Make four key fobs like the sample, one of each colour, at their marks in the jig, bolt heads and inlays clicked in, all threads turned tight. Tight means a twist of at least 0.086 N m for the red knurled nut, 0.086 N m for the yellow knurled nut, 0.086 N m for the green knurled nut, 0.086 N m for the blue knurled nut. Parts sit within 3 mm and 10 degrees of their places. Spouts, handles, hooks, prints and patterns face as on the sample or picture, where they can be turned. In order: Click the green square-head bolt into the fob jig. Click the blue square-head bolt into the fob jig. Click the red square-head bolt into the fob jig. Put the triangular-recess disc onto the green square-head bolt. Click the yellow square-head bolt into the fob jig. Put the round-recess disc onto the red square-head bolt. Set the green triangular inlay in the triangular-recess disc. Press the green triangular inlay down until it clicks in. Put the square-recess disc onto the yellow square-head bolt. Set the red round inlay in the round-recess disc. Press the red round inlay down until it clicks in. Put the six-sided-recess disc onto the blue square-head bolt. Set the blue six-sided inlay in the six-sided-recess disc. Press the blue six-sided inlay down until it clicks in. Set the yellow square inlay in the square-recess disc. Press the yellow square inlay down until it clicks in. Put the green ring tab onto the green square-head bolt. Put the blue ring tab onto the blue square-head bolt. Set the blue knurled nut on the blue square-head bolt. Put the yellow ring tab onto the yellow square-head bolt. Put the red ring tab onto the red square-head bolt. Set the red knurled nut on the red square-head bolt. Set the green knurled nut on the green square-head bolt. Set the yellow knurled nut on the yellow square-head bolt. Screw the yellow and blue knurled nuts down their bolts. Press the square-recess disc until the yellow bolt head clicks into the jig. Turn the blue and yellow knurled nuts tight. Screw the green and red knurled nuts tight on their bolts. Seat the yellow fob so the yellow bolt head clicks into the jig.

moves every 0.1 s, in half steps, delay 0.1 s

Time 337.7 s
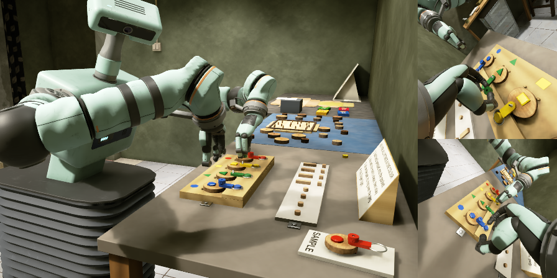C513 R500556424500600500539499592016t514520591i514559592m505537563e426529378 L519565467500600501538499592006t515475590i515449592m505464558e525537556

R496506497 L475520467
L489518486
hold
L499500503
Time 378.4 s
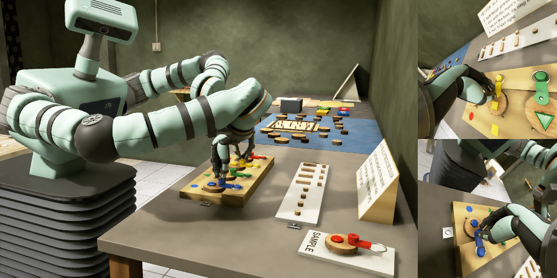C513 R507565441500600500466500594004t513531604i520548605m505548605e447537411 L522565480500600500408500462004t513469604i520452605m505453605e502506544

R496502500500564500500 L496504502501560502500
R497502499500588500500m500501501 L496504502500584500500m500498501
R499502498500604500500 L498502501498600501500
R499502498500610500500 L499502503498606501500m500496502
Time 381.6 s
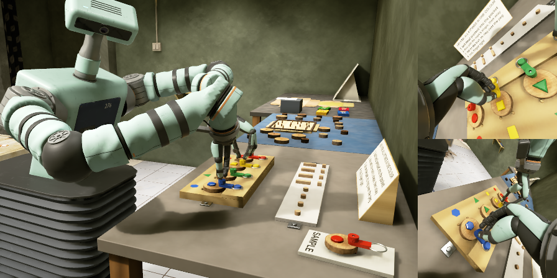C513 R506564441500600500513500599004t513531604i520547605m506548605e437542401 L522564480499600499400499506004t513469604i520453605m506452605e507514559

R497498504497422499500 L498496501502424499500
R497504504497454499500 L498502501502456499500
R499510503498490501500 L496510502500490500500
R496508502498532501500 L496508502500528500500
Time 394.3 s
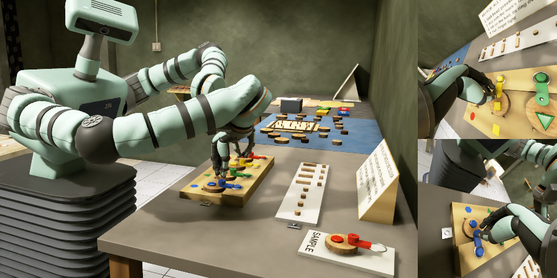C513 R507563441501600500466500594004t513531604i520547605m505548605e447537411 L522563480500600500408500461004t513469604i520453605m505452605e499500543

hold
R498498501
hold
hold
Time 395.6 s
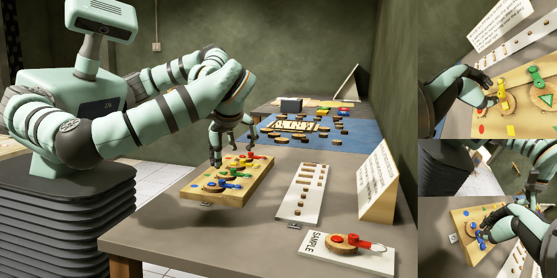C513 R502556433501600500498500600004t513531604i520547605m505548605e437539401 L521559480500600500400500504025t513479604i520442605m505441605e504504557

R484502472500532500500 L497502504500560500500
R490506485500522500500 L499502503500560500500
R495504494501514502500 L499504503500560500500
L499504503498560501500
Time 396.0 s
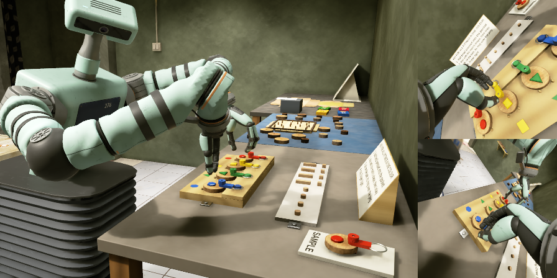C513 R500557428501600500518500598004t513531604i520547605m505548605e432541397 L521560480501600500410500543025t513479604i520442605m505441605e506510565

L499502503499560503500
L499502503500562500500
R496498502 L497504504500562500500
L499504503500560500500
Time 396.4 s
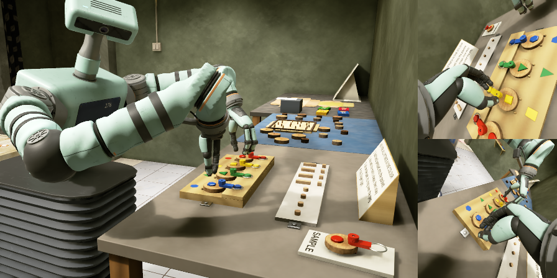C513 R500558428500600500521500598004t513531604i520547605m505548605e431541396 L521561480500600500443500582025t513479604i520442605m505441605e508520575

L498502501500560500500
L498502501500560500500
L498502501500560500500
L498502501500562500500
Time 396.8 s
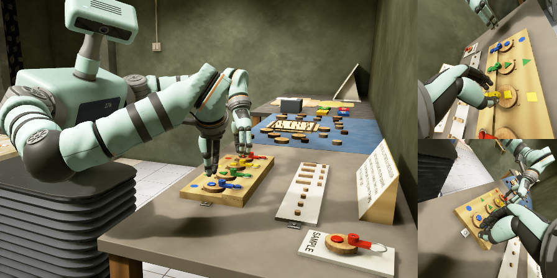C513 R500558428500600500521500598004t513531604i520547605m505548605e431541396 L521562480500600500480500598025t513479604i520442605m505441605e508525576

L498502501499558498500
L498502501499552498500
L496502502500542500500
L498500501500530500500
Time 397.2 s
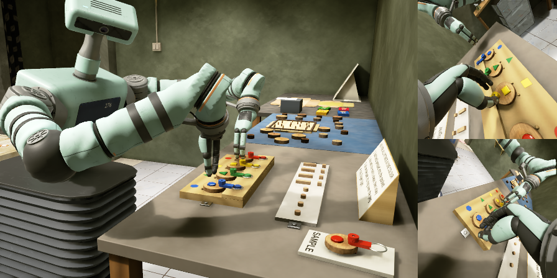C513 R500558428500600500521500598004t513531604i520547605m505548605e431541396 L521563480500600500523500597025t513479604i520442605m505441605e509531572

L499498503500518500500
hold
hold
L499500503
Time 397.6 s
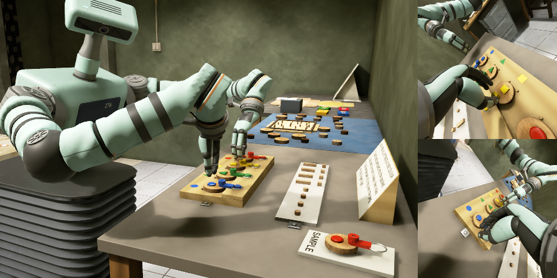C513 R500558428500600500521500598004t513531604i520547605m505548605e431541396 L521564480500600500538500593025t513479604i520442605m505441605e509532569

hold
L499502503
L499504503
L498504501
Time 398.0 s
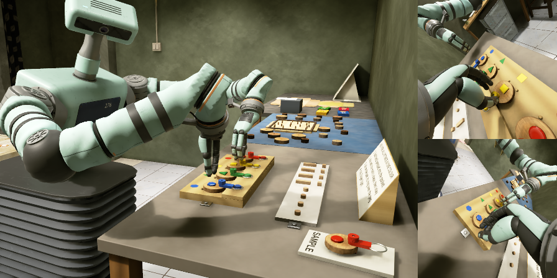C513 R500558428500600500521500598004t513531604i520547605m505548605e431541396 L521564481500600500537500593025t513479604i520442605m505441605e509532569

L498506501
L498508501
L496510502
L496512502
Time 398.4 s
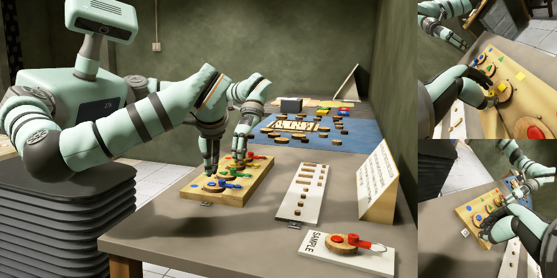C513 R500558428500600500521500598004t513531604i520547605m505548605e431541396 L521567480500600500537500593025t513479604i520442605m505441605e509534569

L499512503
L499512503
L498510501
L498512501
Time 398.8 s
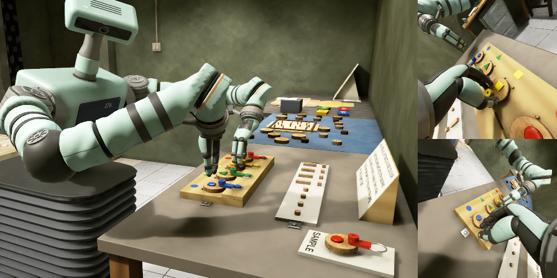C513 R500558428500600500521500598004t513531604i520547605m505548605e431541396 L521569481500600500537500593025t513479604i520442605m505442605e509535570

L499518503
L499520503
L499526503t501500501
L501528502t501497500m500501500
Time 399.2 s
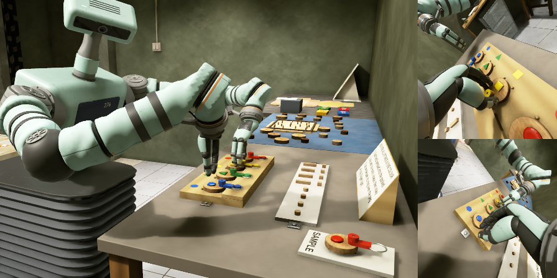C513 R499558428500600500521500598004t513531604i520547605m505548605e431541397 L521569481500600500537500593025t512480604i520442605m505442605e508536569

R503498501 L501530502t501492499i500503500m500504499
Lt502487497i499505499m500506498
L501528502
L501522502t502487497
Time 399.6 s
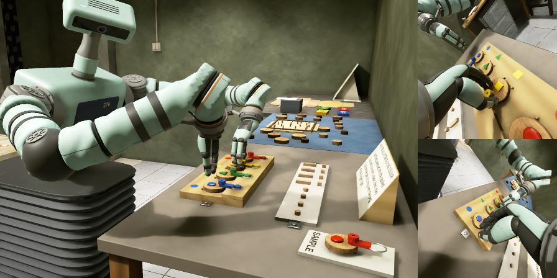C513 R499558428500600500521500598004t513531604i520547605m505548605e431541397 L521569481500600500537500593023t512479604i520442605m505445604e508536569

L501512502i500506499m500501500
L502502504t501494499i500504500
L499494503t500497500i500503500m500499501
L496482502501500497500t499505502i500498501m500496502
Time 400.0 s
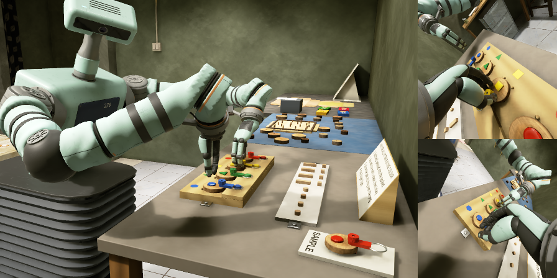C513 R500558428500600500521500598004t513531604i520547605m505548605e431541397 L521570480499600500537501593014t514472603i520445604m505448603e509536569

L496468502t499506501
L496466502t499505501m500497501
L496472502t499504500m500497500
L498484501i500499500m500498500
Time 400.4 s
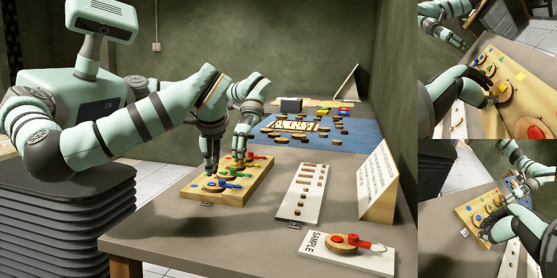C513 R500558428500600500521500598004t513531604i520547605m505548605e431541396 L521564481500600500537500593022t513478604i520443605m505444605e509532569

hold
hold
hold
R500486509499496498500 L500496500500490500500t500498500i500502500m500502500
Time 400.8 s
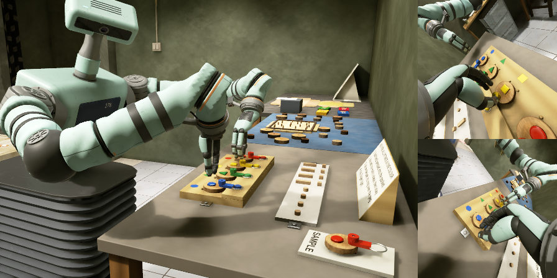C513 R500558428500600500521500598004t513531604i520547605m505548605e431541396 L521563480500600500537500593025t513479604i520442605m505442605e509532569

R508476521499492498500 L502496499500478500500t500493500i500507500m500508500
R517480540500480500500 L501496502500466500500t500495500i500505500m500504500
R525492557500470500500 L499498503500454500500t500496499i500501499m500502499
R523514556500468500500 L499498503500446500500t500501500i500501500m500502500
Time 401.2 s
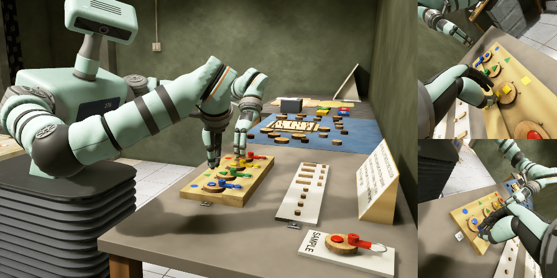C513 R503555434500600500509500600004t513531604i520547605m505548605e439538402 L522563480500600501518499598015t513474604i520447605m505447605e509530573

R516534543500468500500 L498498501500442500500t500498501i500503501m500504501
R509536522500476500500 L497498499500440500500i500503501m500504501
R502528508500484500500 L498496501499438498500t500497501i500505500m500504500
R496514502 L498496501497438499500t500498500i500502500m500502500
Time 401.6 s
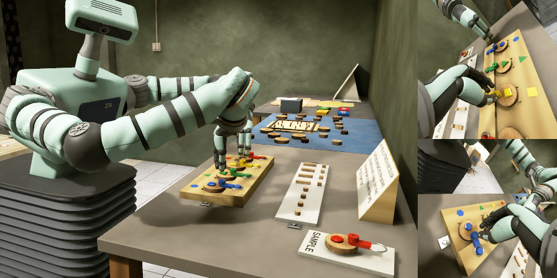C513 R506561441500600500490500600004t513531604i520547605m505548605e444540407 L522563480500600501479499598011t513473605i520449606m505450606e508525575

L498498501498440501500t500494498i499504499m500504498
L497498499500440500500t500497500i500501500m500501500
R498498501 L497496499500440500500t500496499i500502499m500502499
L498496501500438500500t501492498i500504499m500503499
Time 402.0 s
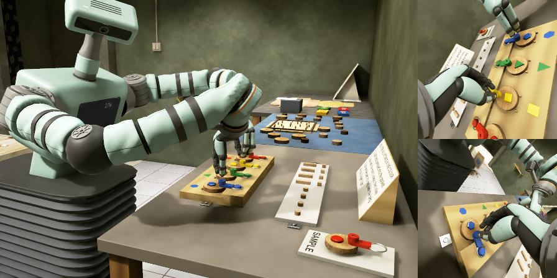C513 R506563441500600500487500599004t513531604i520547605m505548605e444541408 L522563480500600500438500578003t513469604i520453605m505454605e508519573

L498498501500438500500t500501500i500499500m500499500
L497496499500438500500i500498501
L496496500500440500500i500498501
L496498502500446500500t500502501
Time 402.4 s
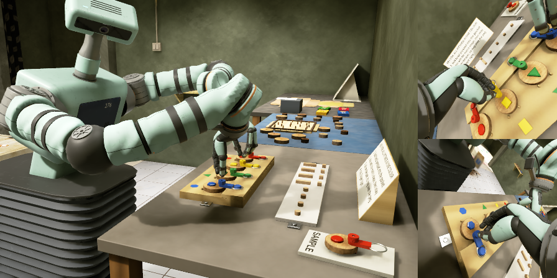C513 R506563441500600500487500599004t513531604i520547605m505548605e444541408 L522563480500600500409500542001t513467604i520453605m505454605e507513565

R498496501500498500500 L498498501500452500500
L498496501500464500500
L498496501500476500500
L499498503499488498500
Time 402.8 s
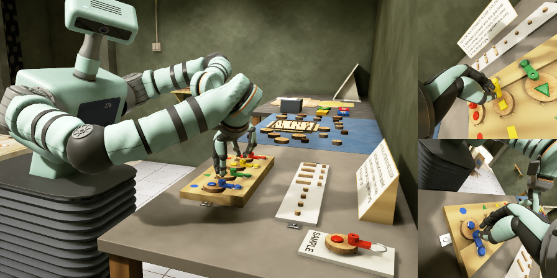C513 R506563441500600500486500599004t513531604i520547605m505548605e444541408 L522563480500600500400500507004t513469605i520452606m505453605e505507556

hold
L498496501500500500500
hold
hold
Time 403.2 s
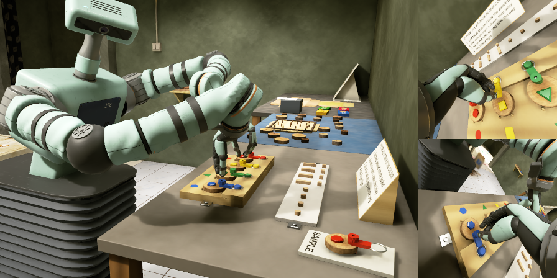C513 R506563441500600500486500599004t513531604i520547605m505548605e444541408 L522563480500600500400500502004t513469605i520452606m505453605e504506555

R499502498t500502500i500498500m500497500 L495500503t500497500i500503500m500502500
R500506496500502500500t500504500i500495500m500495500 L495504503500502500500t500494500i500506500m500504500
R498506496500512500500m500495500 L496504502500510500500m500505501
R497502499499522498500t500504500i500496500m500496500 L497502504500520500500t500498499i500502499m500501500
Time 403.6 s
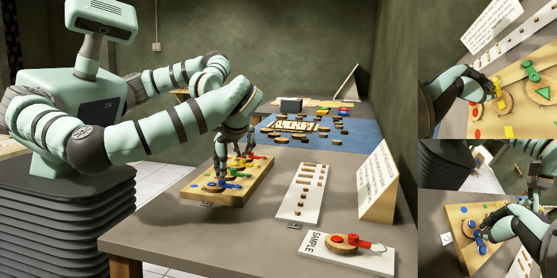C513 R507564441500600500486500599001t513532604i520546605m505545606e444541408 L522564480500600500400500502000t513467605i520455606m505454605e504507555

R496500502499528498500t500502499i500499499m500498499 L497500504500528500500t500493498i499505499m500503499
R497498504502532499500t500506498i499496499m500496498 L499498503500534500500t501491497i499505498m500504498
R497498504500534500500t501509497i499495498m499495497e484522490 L499498503500536500500t501494499i500502499m500503499
R496496502500534500500t500504499i499497499m500498499 L499496503500534500500
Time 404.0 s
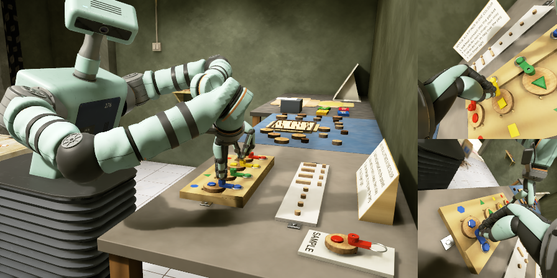C513 R506565440500600500507500600000t513535604i520543605m505542605e440544405 L521565480500600500403500522000t512464604i520458605m506457605e506510560

R498496501500532500500 L499496503498530501500t500496499m499502499
R498498501500526500500 L499498503498526501500m499501499
R496504502500514500500 L496504502500514500500
R496510502 L498510501500504500500m500502499
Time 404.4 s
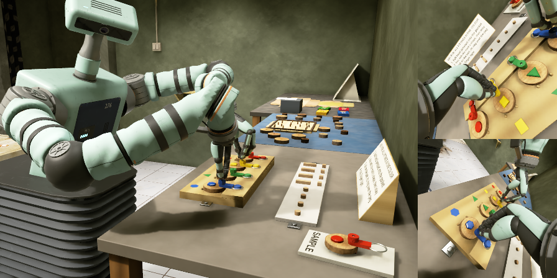C513 R506565440500600500531500595000t513535604i520542605m506542605e436548401 L522565481500600500411500546000t512463605i521458605m505457605e507515566

R499514503 L500516500
R499518503 L501518502
R501522502i500499500 L501524502
R502526499501504502500t501506498m500498500 L500528500501504502500e503514496
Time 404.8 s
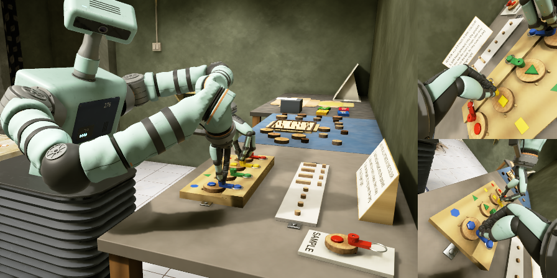C513 R506566441501600500532500595000t512534604i519540604m506541604e436549402 L522566480501600499411501546000t512464605i520458605m505457605e507516566

R502526499501524502500t502510497i500499500m499498499 L501530502504524503500t501493497i499503499m500503499
R501526497499548503500 L501530502504548503500t501491497
R501526497499568503500 L501530502504568503500i499503499m500503499
R501526497499580503500 L501530502504580503500t502490497i499503499m500503499
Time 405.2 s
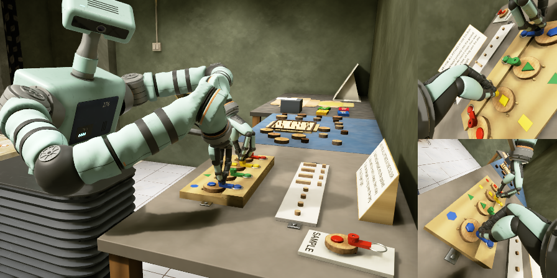C513 R506566442501600500549499587000t511533605i519537604m505540604e433550400 L522566480501600499421502562000t512464605i520460605m505458604e508518570

R500526496501584502500e466510481 L501528502504586503500
R498526496501584502500e476506487 L501528502504586503500t502490496
R498526496501586502500e489496492 L501528502503586501500
R498526496501586502500m500497499e504490498 L500528500503586501500
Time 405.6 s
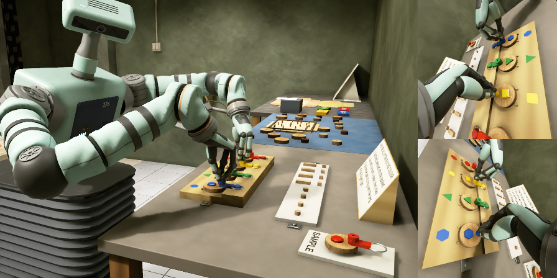C513 R506566442501600500591499542000t511534605i519538604m505541604e427549396 L522566480501600499473501596000t512464605i520461604m505459604e508525576

R499526498502586504500 L500528500504586500500
R499526498502584504500 L500528500504584500500
R498526496499574503500 L500528500503574501500
R498526496499560503500i500499499 L500528500503562501500
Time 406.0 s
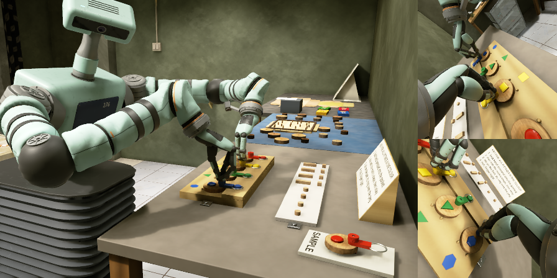C513 R506566442502600500598499479000t512535604i519539604m505541604e431543397 L522566480501600499535501593000t511466605i519462604m505460604e509532569

R498526496499536503500t502509497 L500526500503536501500
L500526500503512501500
hold
hold
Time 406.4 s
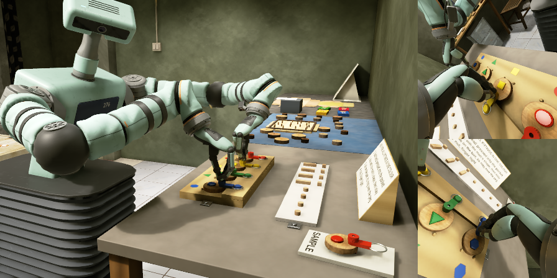C513 R506566442502600499588498452000t512535604i520539604m505541604e435539399 L522566481500600498560501580000t511466605i519463604m505460604e509533562

hold
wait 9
R496518497 L500518500
R495510498 L501510502
R496502500502500504500 L501502502
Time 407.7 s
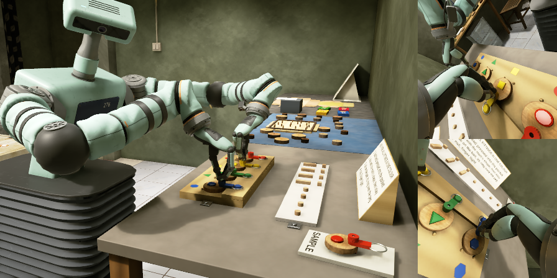C513 R506566442502600499588498452000t512535604i520539604m505541604e435539399 L522566481500600499561501580000t511466605i519462604m505460604e509533562

R496492500 L501494502
R496490500 L498490501502500499500
R496488500498496501500 L495488503502496499500t501491497i499502499
R494492501498470501500 L493492503500470500500
